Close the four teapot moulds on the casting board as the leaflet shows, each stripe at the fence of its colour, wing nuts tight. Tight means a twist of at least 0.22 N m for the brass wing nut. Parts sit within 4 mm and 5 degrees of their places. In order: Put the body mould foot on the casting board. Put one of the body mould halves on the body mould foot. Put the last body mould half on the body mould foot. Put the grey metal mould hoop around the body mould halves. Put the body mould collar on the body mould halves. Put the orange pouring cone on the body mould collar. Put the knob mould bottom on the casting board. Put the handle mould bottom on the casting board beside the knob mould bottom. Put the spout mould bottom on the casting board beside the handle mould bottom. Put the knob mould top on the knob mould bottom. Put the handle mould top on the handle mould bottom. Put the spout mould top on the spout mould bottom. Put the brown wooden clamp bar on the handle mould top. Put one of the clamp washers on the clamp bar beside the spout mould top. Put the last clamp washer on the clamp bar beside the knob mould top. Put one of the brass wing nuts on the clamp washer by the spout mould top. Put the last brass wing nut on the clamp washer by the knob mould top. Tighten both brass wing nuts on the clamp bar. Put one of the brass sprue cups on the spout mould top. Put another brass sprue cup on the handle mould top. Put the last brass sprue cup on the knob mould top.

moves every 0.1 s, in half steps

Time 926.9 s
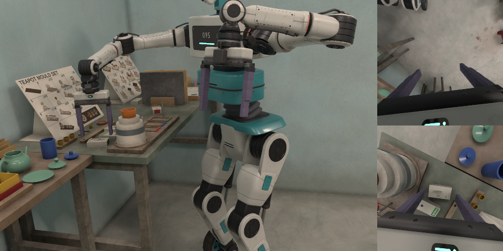C516 R402609615500600500400500499101e427527684 L519564505486598484574500433128e602515521

hold
hold
R501508498502500501500
R501518496
R503528499
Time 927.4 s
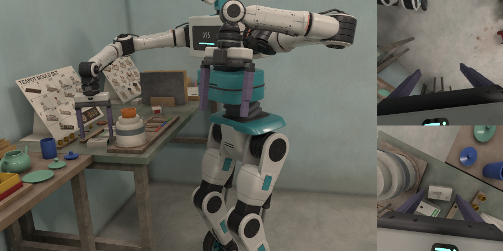C516 R402612614500600501400500499101e427528683 L519564505486598484574500433128e602515521

R500534500
R500530500
R500522500
R500510500
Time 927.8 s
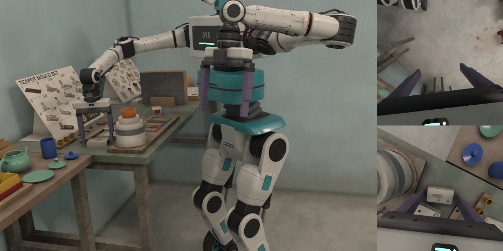C516 R402618614500600501400500499101e427531682 L519564505486598484574500433128e602515521

hold
R500500500
R500500500500500500460
R500500500500500500460
R500500500500500500460
hold
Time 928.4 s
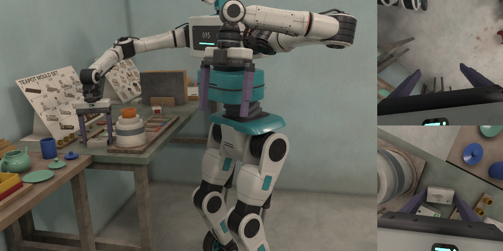C516 R402618614500600501400500499080e427531682 L519564505486598484574500433128e602515521

R500500500500500500460
R500500500500500500490
R500500500500500500490
R500500500500500500490
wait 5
R500490500
R500478500
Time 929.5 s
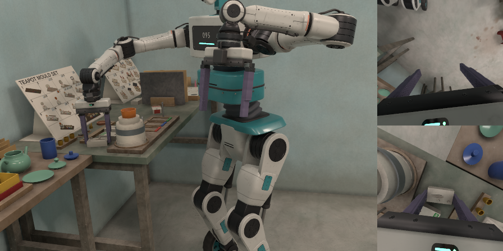C516 R402616614500600501400500499079e427531683 L519564505486598484574500433128e602515521

R498456499
R500438500
R502430501
R502434501
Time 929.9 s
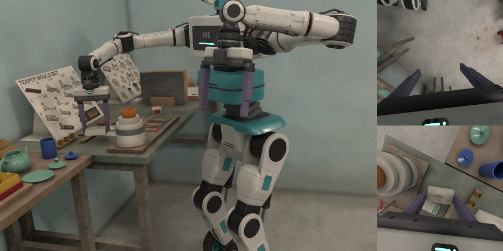C516 R402603614499600500400500499079e426526684 L519564505486598484574500433128e602515521

R501450498
R501468498
R500486500
hold
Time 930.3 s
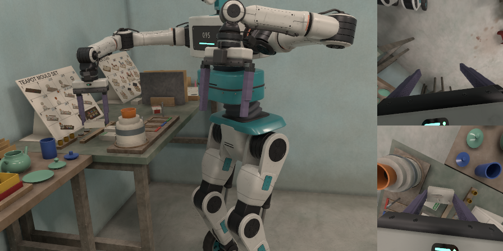C516 R402597614500600501400500499079e426522685 L519564505486598484574500433128e602515521

hold
hold
B500500496
B500500483
B500500466
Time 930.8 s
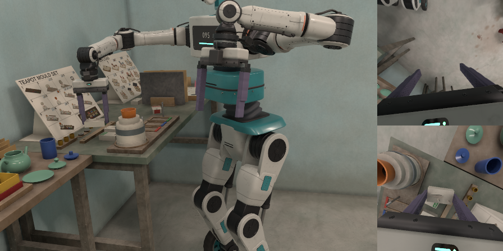C516 R401597619500600501400500502079e427522687 L514564506485598485572500431128e599515520

R499500504 L497500501 B500500450
R499500504 B500500440
L497500501 B500500436
B500500437
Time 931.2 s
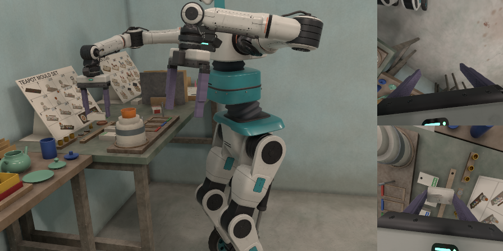C516 R398597646500600500402500520079e435522707 L489564514483598488558500419128e576515513

B500500443
B500500455
B500500472
L503500499
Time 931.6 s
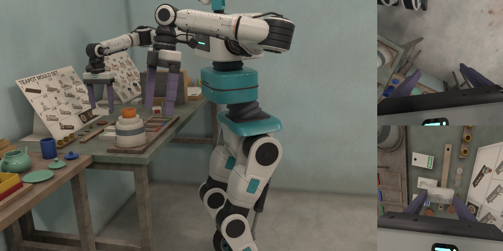C516 R399598664500600500405500532079e445522722 L473564522482598489548500412128e557514510

R500498496 L503500497
hold
R500500500
hold
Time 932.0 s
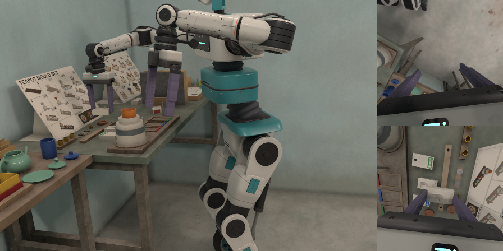C516 R399598663500600501405500531079e444522722 L474564521482598490549500413128e557515510

hold
hold
R500488500
R506478502
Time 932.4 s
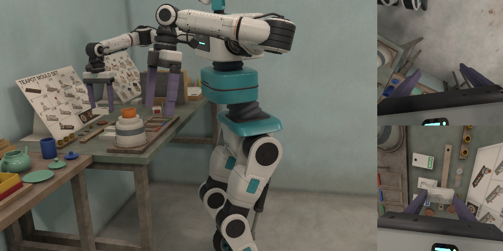C516 R399596663500600501405500531079e445522722 L474564521482598490549500413128e557515510

R521472506
R543476512
R568490519500498500500
R589504525
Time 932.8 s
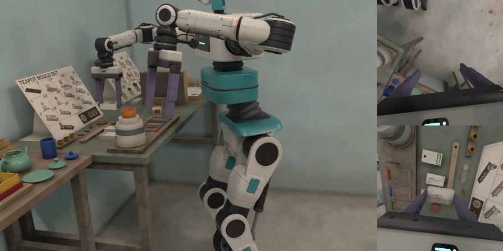C516 R410593666499600501405499530079e447519730 L474564521482598490549500413128e557515510

R598512529501498498500
R600512529
R598512529501498496500
R600514529
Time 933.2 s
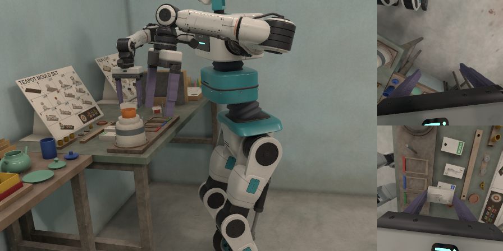C516 R431595673499600501404499529079e453520743 L474564521482598490549500413128e557515510

R600514529501498498500e528502545
R598514529501498498500e526500538
R596516528e525504535
R590522528501498498500e524510528
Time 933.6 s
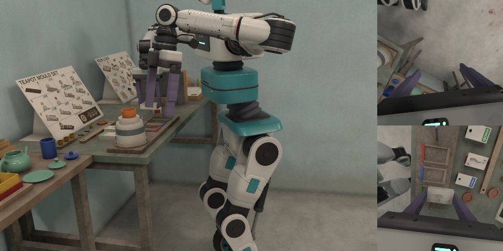C516 R452598679499600501404499528079e459521752 L474564521482598490549500413128e557515510

R566536518
R539546510
R518542504
R506530502
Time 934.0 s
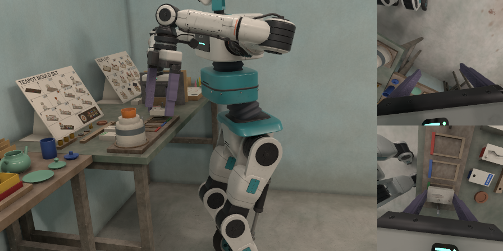C516 R460607681500600501404499527079e461525754 L474564521482598490549500413128e557515510

R500516500
hold
hold
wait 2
R498504499501498498500
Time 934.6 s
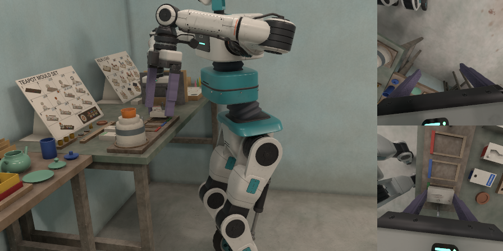C516 R460609681500600501404499527079e461526754 L474564521482598490549500413128e557515510

R496510499
R498514499498500499500
R498516499
R500516500
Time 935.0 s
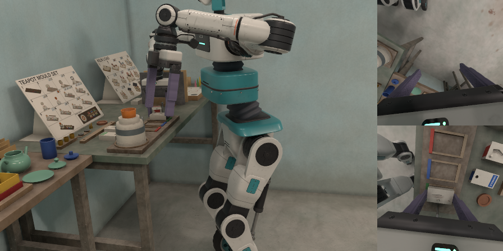C516 R459612681500600501404500527079e461527754 L474564522482598490549500413128e557515510

R500512500
R500506500
hold
hold
R500502500501500498512
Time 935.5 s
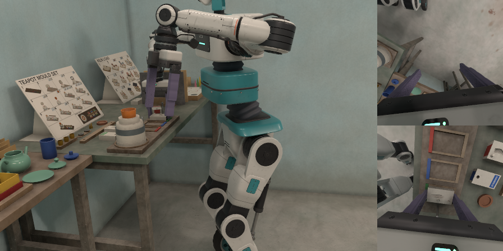C516 R459613681500600501404500527079e461528754 L474564521482598490549500413128e557515510

hold
hold
hold
hold
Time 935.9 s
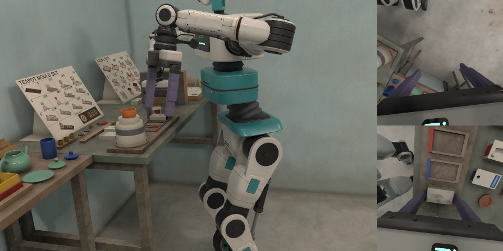C516 R459613681501600501404500527091e460528753 L474564521482598490549500413128e557515510

hold
R501486498
R500468500500500500477
R495444507
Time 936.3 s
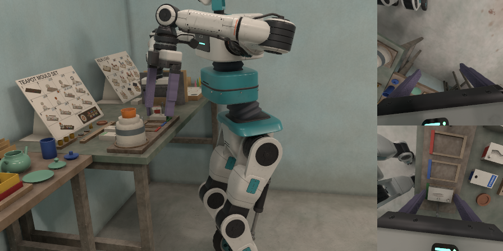C516 R459609681501600501404500527091e461527754 L474564521482598490549500413128e557515510

R487426517499500502500
R473422537497500501500
R460430560496500500500
R451444578496502500500
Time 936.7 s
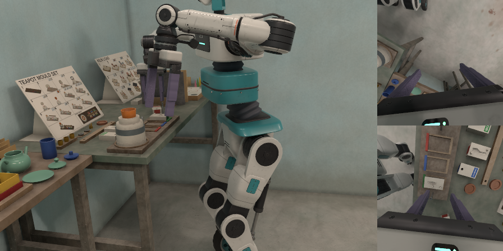C516 R453593691499600498404500527068e470521763 L474564521482598490549500413128e557515510

R448458587496502500500
R448468592496502500500
R450472592495502502500
R451472595495502502500
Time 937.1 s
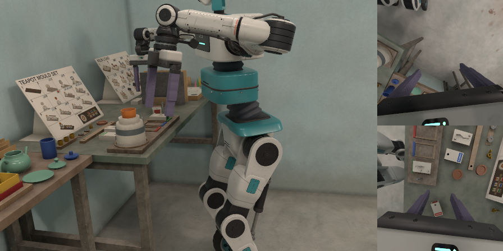C516 R442585711499600493404501528068e486522774 L474564521482598490549500413128e557515510

R455470596495502502500
R457470597497502503500
R459472598497502503500
R463472599495502502500
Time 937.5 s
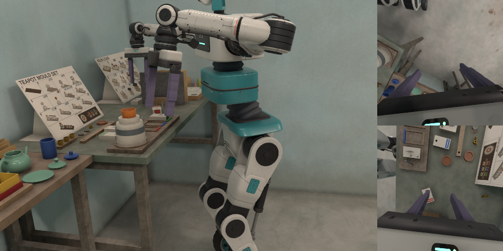C516 R432579732497599488405501530068e497522778 L474564521482598490549500413128e557515510

R464470600495502502500
R468470601497502503500
R472472603497502503500
R474472603495504502500
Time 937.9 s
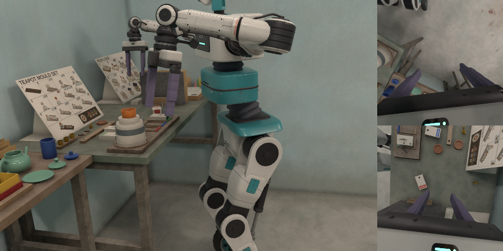C516 R426572754495599484405501531068e501523779 L474564521482598490549500413128e557515510

R474472602495504502500
R476474602497502503500
R480480604497502503500
R485490608497502503500
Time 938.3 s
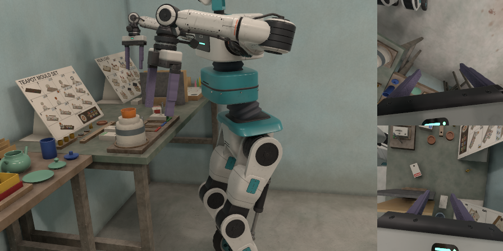C516 R421567777493597478406501533068e498522779 L474564521482598490549500413128e557515510

R489498609497502501500
R492510602497502501500e457486484
R492520589497502501500e454482480 Le499494502
R494542560
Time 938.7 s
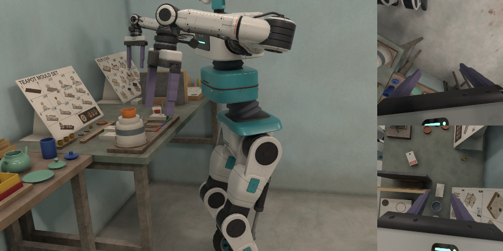C516 R420570797492596474406501534068e489519775 L474564521482598490549500413128e557514510

R496564526
R498576506
R499574502
R498560499
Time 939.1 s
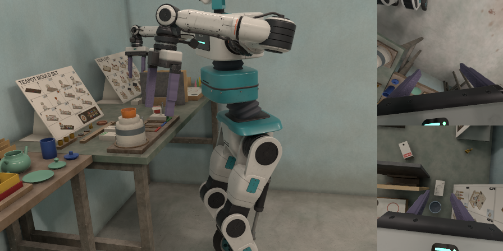C516 R420586799492597476406501534068e488522775 L474564521482598490549500413128e557514510

R499540502
R500520500
R500506500
hold
hold
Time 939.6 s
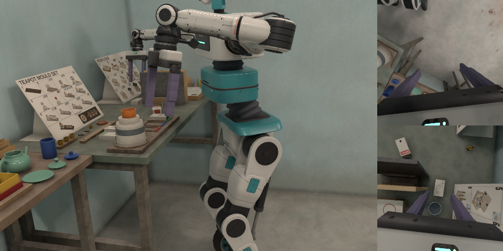C516 R420589799492597476406501534068e489523775 L474564521482598490549500413128e557514510

R500490500
R499482497499500502496
R493488478490500505500
R489502462483500506500
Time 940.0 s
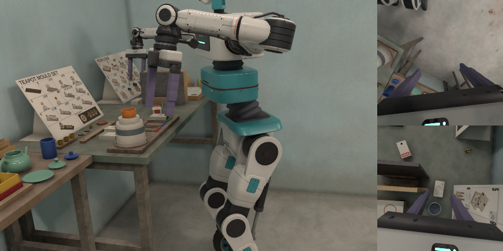C516 R419587797490596473406500534064e490522775 L474564521482598490549500413128e557514510

R492530471
R497552490
R500562500
R500558500
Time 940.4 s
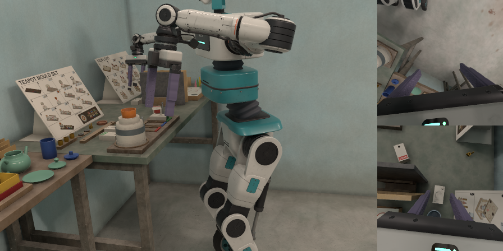C516 R418597793489594468406501534064e489524775 L474564521482598490549500413128e557514510

R500544500
R500528500
R499512502
hold
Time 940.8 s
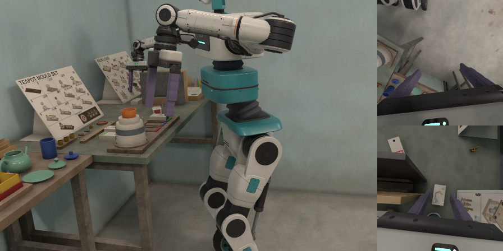C516 R418603793489594468406500534064e488526775 L474564521482598490549500413128e557514510

hold
hold
R501508498
R503518499499500502500
R504530500
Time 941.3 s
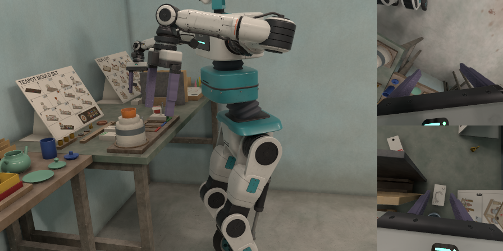C516 R418605793488594468406500534064e488526775 L474564521482598490549500413128e557514510

R504538501
R500540500
R500538500
R500530500
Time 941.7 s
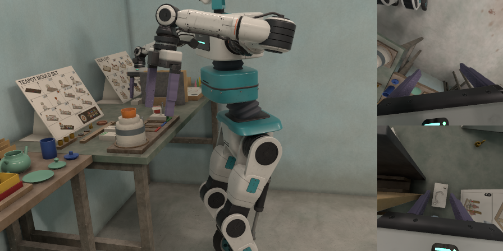C516 R419614793488594468406500534064e486529773 L474564521482598490549500413128e557514510

R500522500
R499512502500500500500
hold
hold
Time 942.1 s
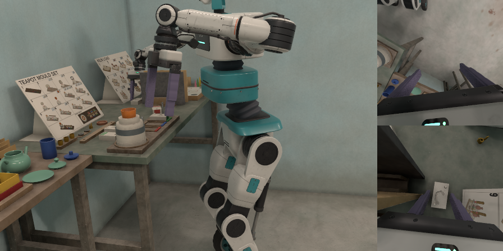C516 R419617793488594468406500534064e484530773 L474564521482598490549500413128e557514510

R500498500500500500460
R500500500500500500460
R500500500500500500460
R500500500500500500460
R500500500500500500490
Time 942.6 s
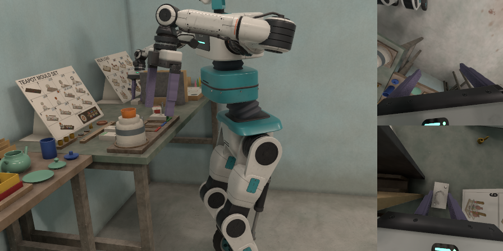C516 R419617793488594468406500534045e484530773 L474564521482598490549500413128e557514510

R500500500500500500490
R500500500500500500490
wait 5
R500486500
R500470500
R500442500
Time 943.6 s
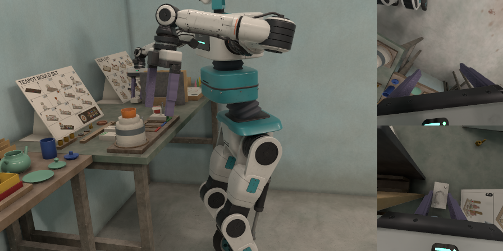C516 R419612793488594468406500534045e486529773 L474564522482598490549500413128e557514510

R502418501
R501402498
R499398491498502499500
R489412468498508499500
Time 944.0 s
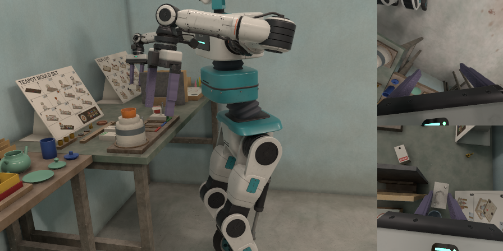C516 R418591792488594468407500536045e491524776 L474564521482598490549500413128e557514510

R478436440498516499500
R468468415500522500500
R464494403499526502500
R462506398497528501500
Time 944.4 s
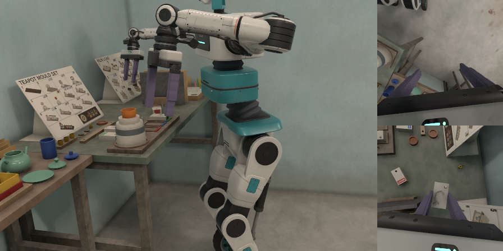C516 R411586774482594471414499551045e497522778 L474564521482598490549500413128e557514510

R462508398496528500500
R467508396498528499500
R473510396498530499500
R483510393497530501500
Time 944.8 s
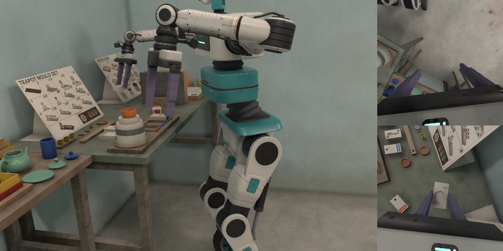C516 R405588751476594475427500569045e495522778 L474564521482598490549500413128e557514510

R494510393497532501500
R500508393500532500500
R504508394498532499500
R510510395498532499500e468500488 Le499500502
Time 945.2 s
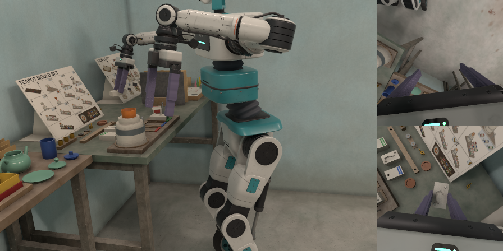C516 R405590728471594481446500584045e492523776 L474564521482598490549500413128e557514510

R518510396498534499500
R529508400498534499500
R542510405498534499500
R548510407498534499500
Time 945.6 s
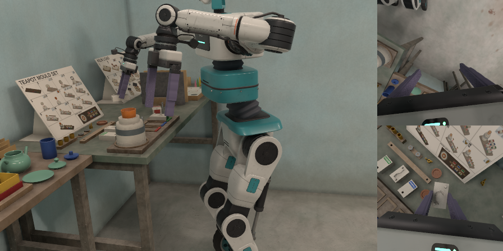C516 R412592706467594489469500595045e483524772 L474564521482598490549500413128e557514510

R552510408498532499500e441502463
R557510411499532497500
R564508415499532497500
R572510422500530500500
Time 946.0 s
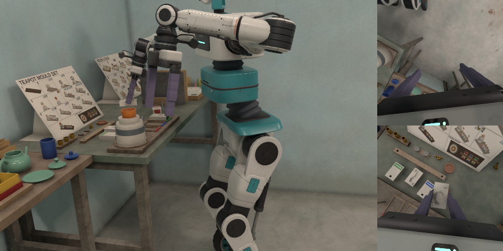C516 R425594687466594497492500600045e470525763 L474564521482598490549500413128e557514510

R576510428500530500500
R582510430499530497500
R583510433499528497500
R585510434500528500500e435520394
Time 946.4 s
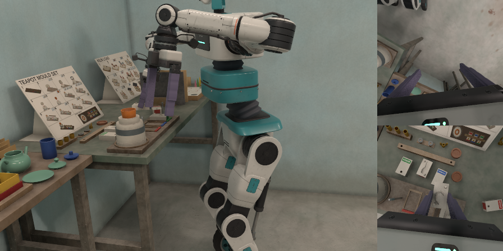C516 R443596672466594504513501599045e455530746 L474564521482598489549500413128e557514510

R581516439500526500500
R561532452501520498500
R537546471499514497500
R518544487
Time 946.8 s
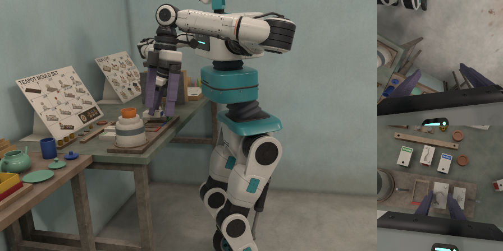C516 R455604663467594509526500596045e447537727 L474564521482598490549500413128e557514510

R506534496
R501518498
hold
hold
hold
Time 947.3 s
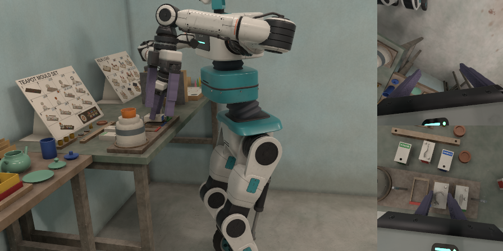C516 R455607663467594508526501596045e448540726 L474564521482598490549500413128e557515510

R497504501502502501500
R496510500
R497516501
R497518501
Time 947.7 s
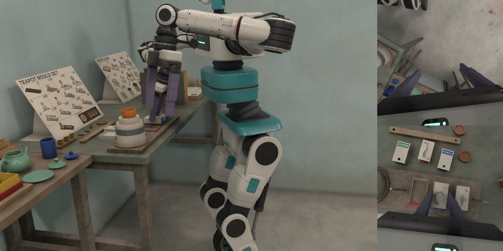C516 R454610663467594509527500596045e448541726 L474564521482598490549500413128e557515510

R500518500
R500514500
hold
R500502500
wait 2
R500502500500500500512
hold
